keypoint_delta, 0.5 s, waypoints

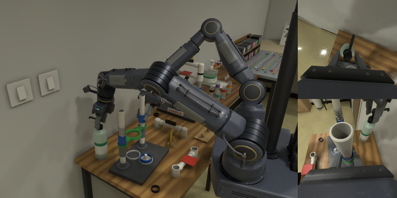R -23 604 1084, -40 73 -55, -81 0 59, 33. L -208 603 1022, -22 97 8, 34 0 94, 47. Base. Camera 791, 1 43 90, 100 -1 0

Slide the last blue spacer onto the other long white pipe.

R501521500511499492487499509 L497520501489500476507500528 B500500500
